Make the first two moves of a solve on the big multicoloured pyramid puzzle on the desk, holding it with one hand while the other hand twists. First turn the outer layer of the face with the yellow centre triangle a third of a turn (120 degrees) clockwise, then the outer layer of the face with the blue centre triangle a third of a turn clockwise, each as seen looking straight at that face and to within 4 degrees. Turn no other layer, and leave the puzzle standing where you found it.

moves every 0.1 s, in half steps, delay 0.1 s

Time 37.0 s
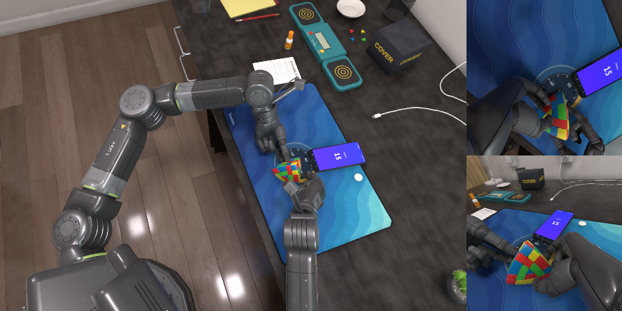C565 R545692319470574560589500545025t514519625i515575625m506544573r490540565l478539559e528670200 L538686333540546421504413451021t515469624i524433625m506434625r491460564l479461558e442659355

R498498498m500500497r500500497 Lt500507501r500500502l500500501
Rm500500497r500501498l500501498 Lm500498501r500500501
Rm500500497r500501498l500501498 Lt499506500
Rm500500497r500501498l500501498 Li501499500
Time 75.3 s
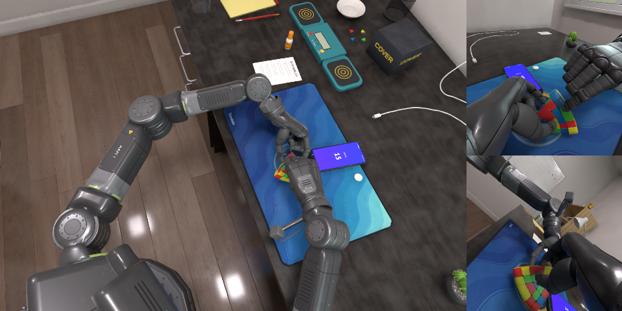C565 R539680323500582557473445579005t514531623i516557625m507544569r490541561l478540556e526673205 L543688333500573431400505506022t516478624i515426625m506456568r490459560l479460554e444671355

R506492511489518525500t501505499i500496499e491462516 L497518505496498501500
R506494511487520525500l501500500e490460521 L498514502496500501500
R509494512485520526500r500500501e485458526 L498512502494500501500m500500499
R509496514485520526500e482462530 L500508498494500501500i500506500
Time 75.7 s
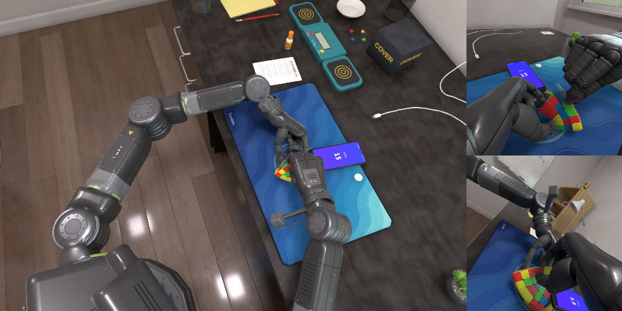C565 R540679325491587549494450587003t514531623i516554624m507544569r490541561l479540555e525663208 L543691335500570429400505504022t515478624i515427625m506456568r490459560l479460554e444673355

R510496516485520524500 L500504498494500499500
R507496515485522524500t502506499 L498502498494502499500m500500499r499500499l500500499
R507496515485524524500i500498499r500500499 L498502498494502501500
R506498511488520519500m500500499l500500499 L499502496496502501500t499498500i501504500
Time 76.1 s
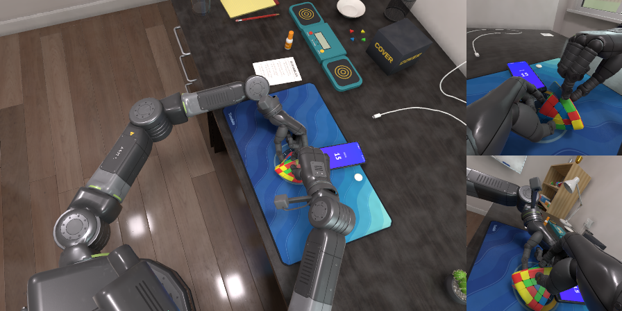C565 R542678328483589541514461591004t514530624i517553624m507544569r490541561l479540555e521657214 L543690336501567426400505504022t515478624i515426625m506456567r490459559l478460554e444674355

R502500508 L499502496498500500500t499499500i501503500
Rm500500498r500501498l500501499 Lt499500500i501502500m500500501r500500501l501500501
Rl500501499 Lt499500500i500501500m500500502r500500502l501500502
Lt499500500m500500503l501501502
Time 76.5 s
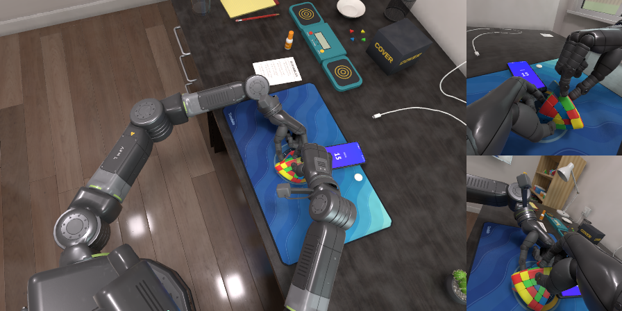C565 R543677328481590539520464591004t514530624i517553623m507544567r490542559l479541554e519656216 L543691336501566425400505503023t515479624i515426625m506456567r490459560l479460554e444674355

R496504501500500502500m500500499l500500499 Lm500500503r500500502l500501502
R499502504497504507500r499500499 L499498496498500500500t501500500i500501500r500501502
R500500508494510511500m500500499 L497498496496500501500m500500502l500500502
R502500510494516518500 L498496498494502501500r500500502
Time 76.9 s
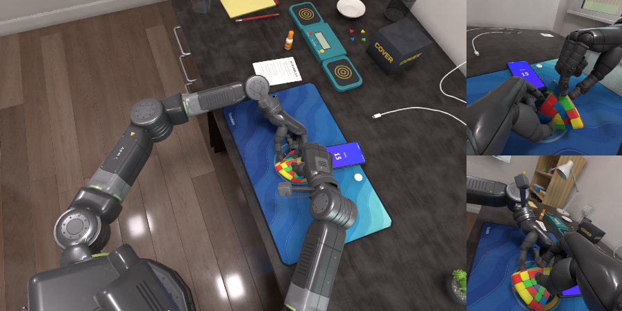C565 R543677329479590538523466591004t514530624i517553623m507544566r490542559l478541553e519655217 L543691336501566425400505503024t514480624i515425626m506456570r490459563l478461556e444675355

R504502507494520520500 L498496498496502499500t501499500r500500501
R505502505495524524500m500500499r500501499 L500496498496500499500t501498500i501503499l501500500
R507504505495526526500 L500496498496500499500t501497500m500500499r500500499l501500499
R507504503496526528500l501501499 Lt501494499i500505499m500500498r500500498l500500498
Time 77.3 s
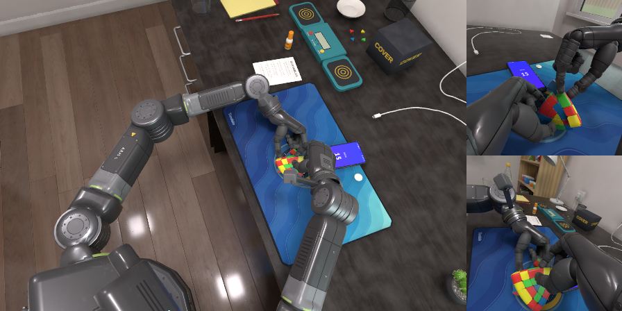C565 R545676330471588538542476588004t514530624i517553623m507544565r490542558l478541553e515654221 L543690336501563422400505504025t514481624i515426625m506456571r490460564l479461557e444675355

R508506500495526526500 L499498496498500500500t502492499i501507499m500500497r500500497
R508506498497528523500 L499498496498500500500t502492499l500499498
R506506499496526521500i500499500 Lm500500498r500499498
R502506500499518515500
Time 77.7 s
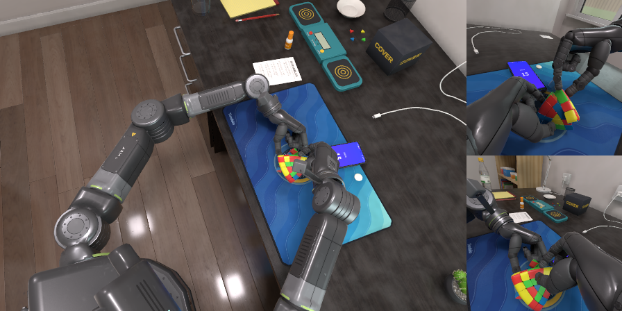C565 R547677330464584541560487579004t513530624i517553623m507544565r490542558l479542552e515653222 L543690336500562421400505504024t514480624i515426625m506456568r490459561l478460555e445676355

Lm500500499r500499499l501500499
Rt502506499 Lm500500499
R496504501500500500500t502505499i500501500m500500501r500500501l500499501 Lr500500499l500500499
Rt502504500i500502501m500500502r500499502l500499502 Lm500500499
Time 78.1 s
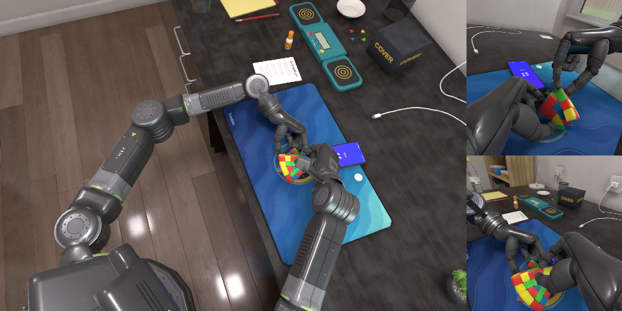C565 R547677330462583542563490577004t513530624i517552624m507544565r490542558l479541552e515653222 L543690336500562421400505504024t514480624i515426625m506456567r490459560l479460554e445676355

Rm500500503r500499503 Lt502493499r500499499
R494504499i499504501l501499502 Lm500499499r500499499l500499499
Rt502504500i499506501m500497505r500497504l501497504 Lr500499499
Rt502505500m500498505r500498504 Lm500500499r500500499
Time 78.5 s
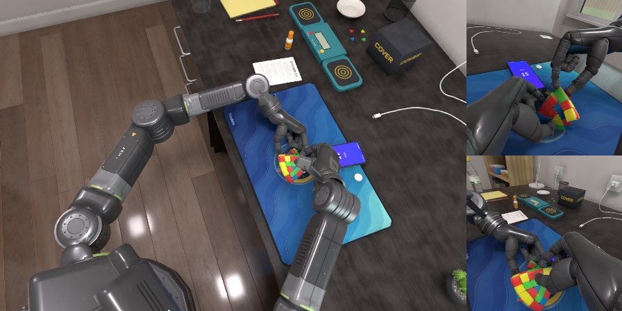C565 R547677330462583541563490577006t513529625i516556625m507544568r490541561l479540555e515653222 L543690336500562421400505504024t514480624i515427625m506456566r490458559l478459553e445676355

Rt502506499l500499502 Lm500500499
R496506499501504506500t503507499m499501502r500500502l500501501 Lt503493499
R498508498501514516500t503508499
R502510498499522523500m500501501r500501501l501501501 Li500505499
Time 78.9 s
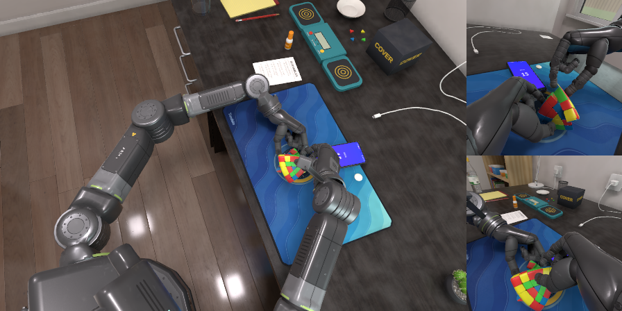C565 R548677330460581543566493575007t514530625i516560625m506543573r490539565l478539558e515653221 L543690336500562421400505504024t514480624i515427625m506455565r490458558l478459553e445676355

R504510497497526525500t503508498m500501501r500501501l500500501
R504512497497526525500t504508498l500500501
R503512495498526527500t504508498
R503514493498526527500t504508498 L499498494502500500500i501507500
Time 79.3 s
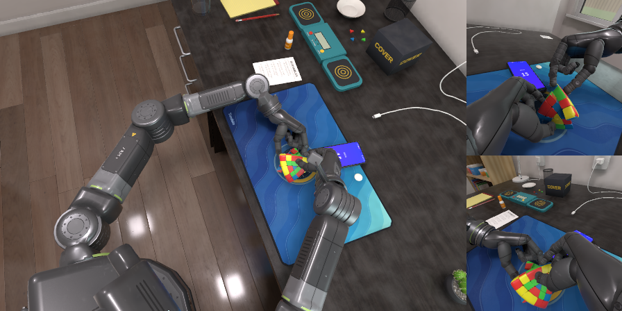C565 R549678329455576548576505564006t514531625i516561626m506544574r490540566l478539559e515652221 L543690336500562421400505504024t515479624i514426625m506455565r490458558l478459553e445676355

R502516491498524527500t503508498
R502516489499524525500t503508498 L499498494504500501500
R502518489499522525500t503508498 L498500492506500501500i501506499e504490499
R501518487499520523500 L498500492508500500500t501495499i501504499m500500501l501501500
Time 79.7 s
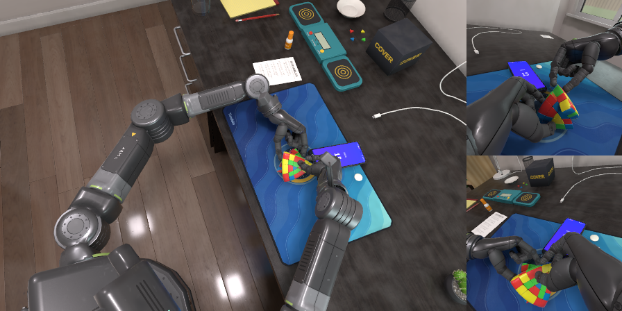C565 R551680327450567555584521550005t515532624i516561626m506544574r490540566l478539559e517652218 L543691336500564423400505504024t515479624i514426625m506455565r490458558l478459553e444675355

R499520488499518523500t503508498i499499500e511520492 L498500492508500498500t501497500i501503500m500501502r500500501l501501501
R501522485501518524500 L498500492508500500500t501498500i501503500m500501503r500501502l501501502
R503524483501518526500 L498500492508500500500t502497500i501504500r500501503
R501522484503514526500i500498499 L498500492508500500500m500500502
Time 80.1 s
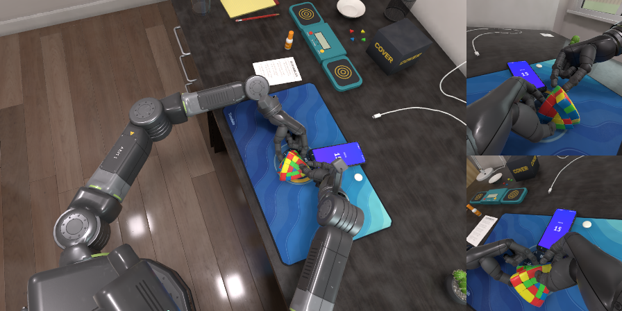C565 R552682325448560561585533541005t516533624i515562626m506544574r490540566l478539559e520654215 L543691336501567426400505504024t515480624i515425625m506456567r490459559l479460554e444674355

R497522486507512525500 L498500492508502500500t501497500i501503500l500500501
R496518489506508519500 L498498492t500498500m500500502r500500501l500500501
Rt501506499 L498498492504500501500t500499500r500500501l500500502
R494504499t500504499 L497500495502500500500i500502500m500500502r500500502
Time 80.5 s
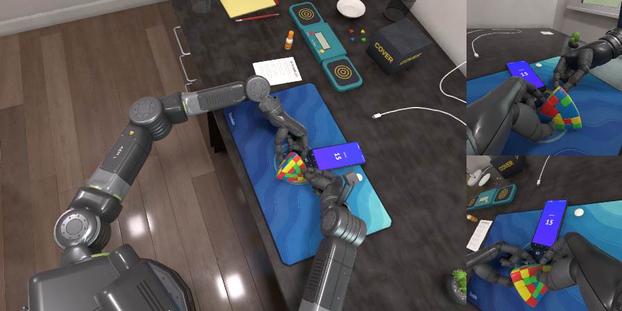C565 R553685322444549567582544536002t517535624i516560625m506544574r490540566l478539559e523657210 L543691335500570429400505504024t515480624i515425626m506456570r490459562l479460556e444673355

R494502501500500500500 Ll500501501
Lt501499500m500500502l500501501
Rt499500500i499502500 L499500496r500501501
R494502499t499493500i499509500 Ll501500501
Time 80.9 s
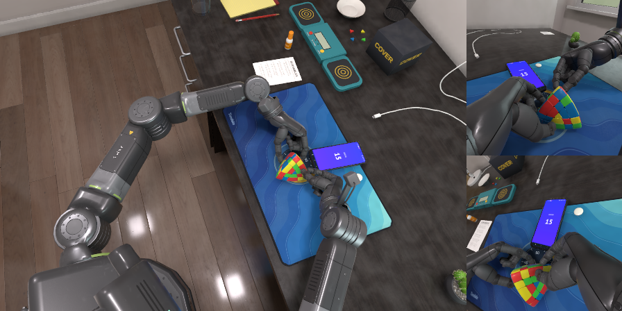C565 R553685322444549567582544536002t516535624i516560625m506544574r490540566l478539559e523657210 L543691335501571429400505504025t515480624i514424626m506457571r490459563l478461557e443673355

R495502497t499486500i499514500 L499498496m500500501r500500501
R497502495t499485499 L498496498
R498500492t500487499i500506500
R498498490t500494500i500501500 L496494503t500499500
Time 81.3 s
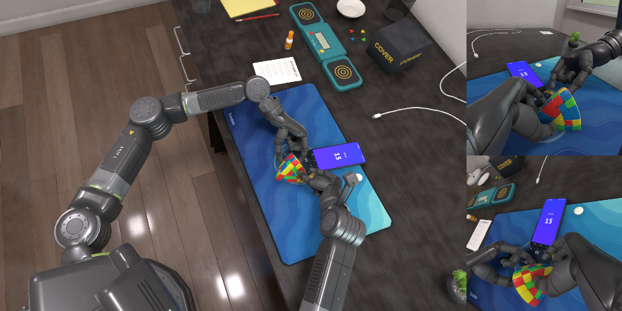C565 R552686322444549566582545536023t515521623i515573625m506544574r490540566l478539559e524658209 L543691335500570429400505504025t515481624i515425626m506457572r490459564l479461558e443673355

R498496488t500500501 L497492507
R500496490 L497484515t500499500
R500496490 L499476523t499500500m500500502r500500502l500500502
Rt500501500 L497464533
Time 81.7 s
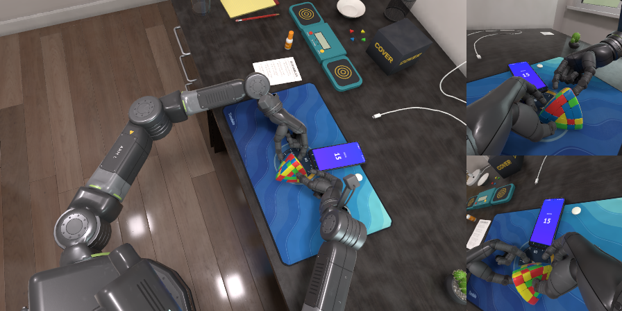C565 R553685321444549567582544536025t515519624i515574625m506544574r490540566l478539559e524657207 L543689338500571429400505504023t515480624i515426626m506457573r490459565l479461558e444672355

R497498495t500501500 L497458535t500501500l500500501
L497468525
hold
R499498496 L498496498
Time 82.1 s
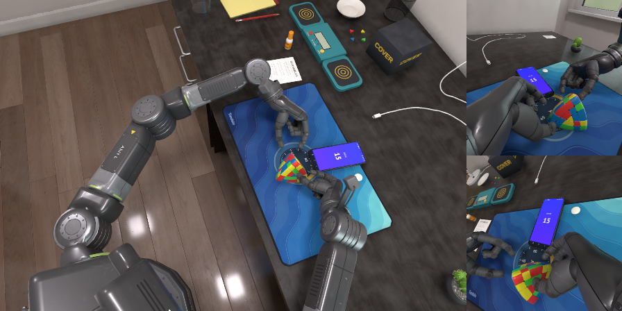C565 R552685320444549567582544536024t515520624i515574625m506544574r490540566l478539559e525657207 L542683343500571429400505504024t515480624i515426626m506457574r490459566l479461560e447669354

hold
hold
R492502500500492500500 L491478514500494500500t500505500i500495500
R488506502500486500500 L483458528500488500500t500510500i500489500
R485508497 L473442538500482500500t500515500i500485500e475474507
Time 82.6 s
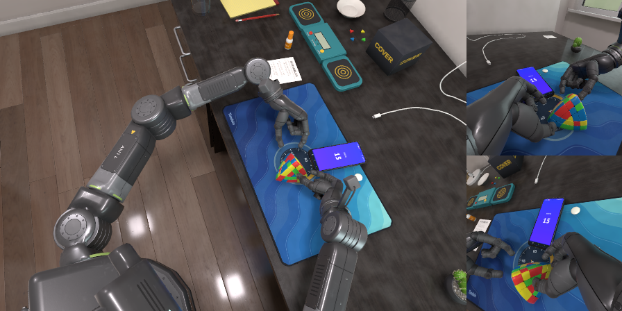C565 R552686320442549565581545538024t515520624i515574625m506544574r490540566l478539559e524659208 L542681345502570429400505502028t515483624i515424626m506457574r490459566l479461560e445668355

R485504487502498500500 L469444535500482500500t500517500i500483500e467474509
R484500475502510500500 L462444533500482500500t500518500i500483500
R480500474500520500500 L459450529500482500500t500517499i500485498
R479498476500528500500 L455450530500480500500
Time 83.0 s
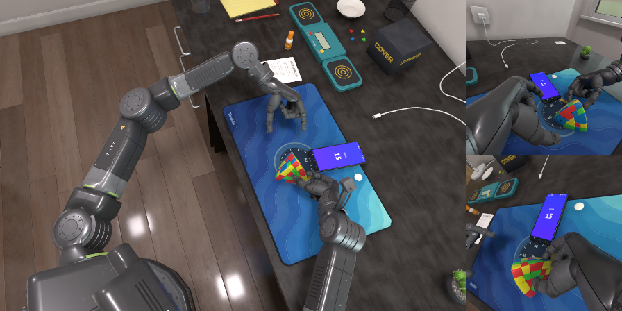C565 R549687318442549565581544538024t515520624i515574625m506544574r490540566l478539559e527656202 L536671352510570430401505490061t515505625i515401625m506457574r490459566l479461560e437663357

R473496477500530500500e497440466 L451448529500480500500
R473498479500528500500e488434480 L448450525500480500500
R476496483500526500500 L452454522500482500500
R479500490500522500500 L466472513500488500500
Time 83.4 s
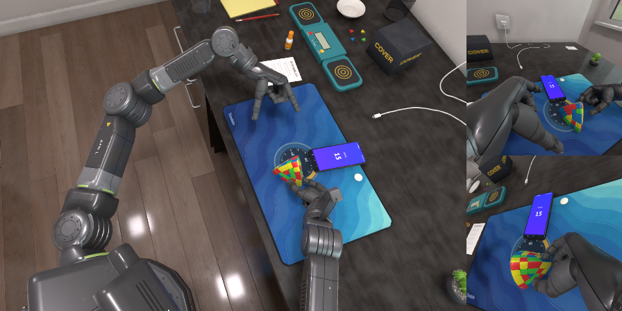C565 R545687315456549575587544522024t515520624i515574625m506544574r490540566l478539559e525643196 L527662358520570432403505477071t515512623i515395624m506457574r490459566l479461560e427661359

R486498493500516500500
R501490494500510502500
R513480493500506502500 L502496498
R513480493500504500500
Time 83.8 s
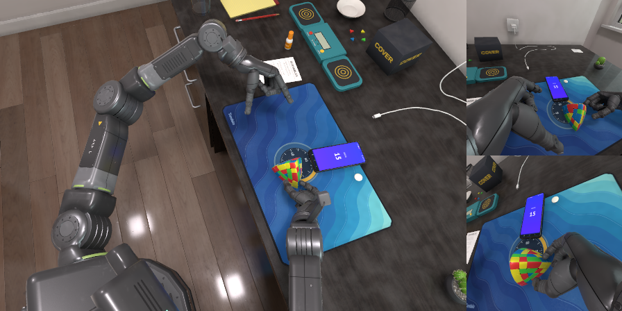C565 R544686314463549579589545513024t515520624i515574625m506544574r490540566l478539559e522638196 L525660359522570432404505473071t515512623i515395624m506457574r490459566l479461560e425661359

hold
hold
hold
hold
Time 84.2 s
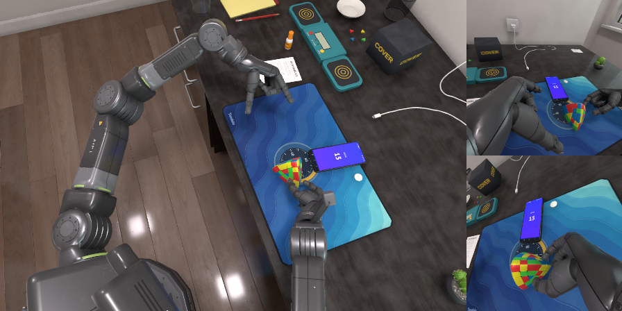C565 R546685314465549580589544512024t515520624i515574625m506544574r490540566l478539559e522637196 L525659360522570432404505473071t515512623i515395624m506457574r490459566l479461560e425661359

hold
R505474474t500497500i500503500
R510450451t500491500i500509500
R512432432t500486500i500514500
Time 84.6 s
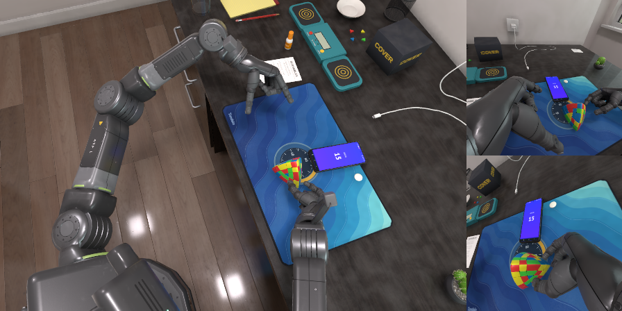C565 R547681310465549580589544512029t515517624i515577625m506544574r490540566l478539559e523636191 L525660360522570432404505473071t515512623i515395624m506457574r490459566l479461560e425661359

R506432431t500483500i500516500e500476441
R502434434t500482500i500517500
R501432436t500483499i500515499
R499432435t500488498i500511498
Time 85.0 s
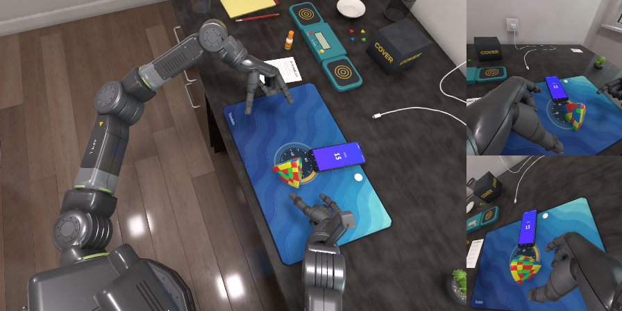C565 R548668297465549580589544512063t515494624i515600625m506544574r490540566l478539559e522630179 L525660360522570432404505474071t515512623i515395624m506457574r490459566l479461560e425662359

R497434437
R497456458
R498480482t500499500
hold
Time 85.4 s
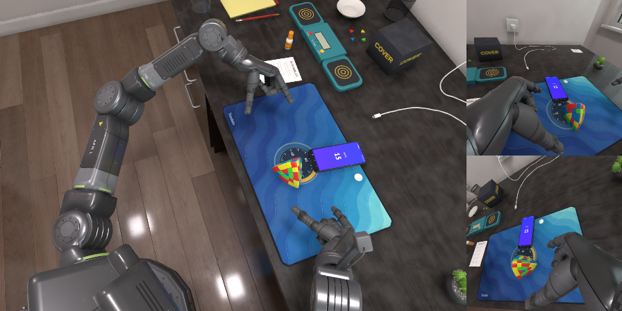C565 R548660289465549580589544512072t515488623i515605624m506544574r490540566l478539559e521629171 L525659359522570432404505474071t515512623i515395624m506457574r490459566l479461560e425661359

hold
hold
L497496496
hold
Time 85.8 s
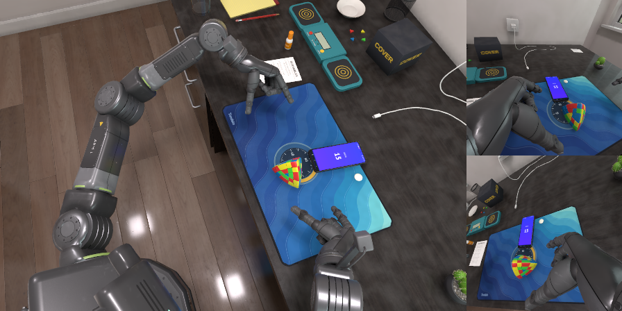C565 R548660289465549580589544512072t515488623i515605624m506544574r490540566l478539559e521629171 L525659359522570432404505474071t515512623i515395624m506457574r490459566l479461560e425661359

hold
hold
hold
hold
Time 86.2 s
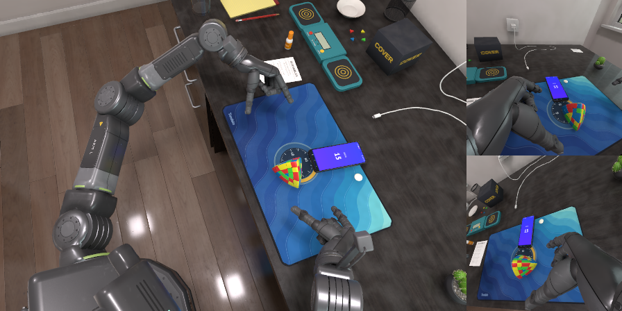C565 R548660289465549580589544512072t515488623i515605624m506544574r490540566l478539559e521629171 L525660360522570432404505474071t515512623i515395624m506457574r490459566l479461560e425662359

hold
hold
hold
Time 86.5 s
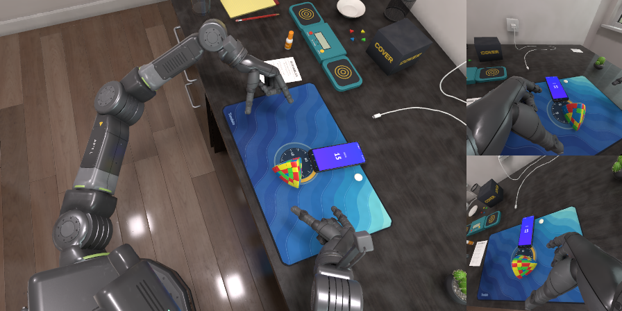C565 R548660289465549580589544512072t515488623i515605624m506544574r490540566l478539559e521629171 L525660360522570432404505474071t515512623i515395624m506457574r490459566l479461560e425662359

hold
hold
hold
hold
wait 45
done
